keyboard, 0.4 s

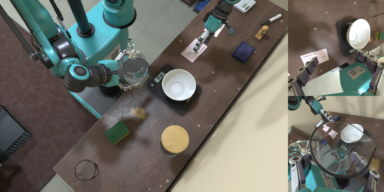R -30 735 383, 68 59 44, -1 61 -79, 104. L 245 821 525, -27 91 -32, -59 -42 -69, 116. Camera 1760, 0 94 34, 100 0 0

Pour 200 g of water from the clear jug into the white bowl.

R> d44 f47 w65 i8 q14 j2 x10
